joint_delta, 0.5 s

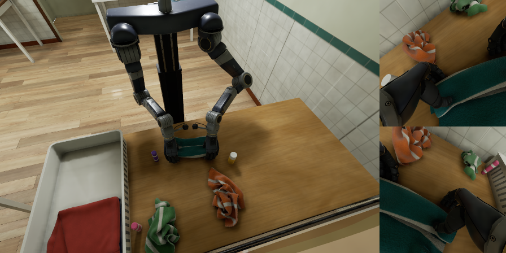R joints -7 3 -14 93 -9 -67 39, 452 -80 824, -9 19 -98, 97 -22 -13, 54, tips 15 11 125, 21 79 125, 4 81 125, -13 81 121, -28 83 110. L joints 46 47 -102 86 28 -52 56, 481 86 823, -15 -16 -98, -99 11 13, 55, tips 15 -10 124, 21 -80 125, 4 -80 125, -13 -81 122, -27 -82 109. Torso joints 670. Base. Camera 922 -120 1733, -58 15 -80, 26 97 -1

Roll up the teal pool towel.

R504513504491522481490485t500506500i500492500m500490500r500490500l500492500 L487509511487535493486483t500492500i500510500m500510500r500510500l500510500 B500500500
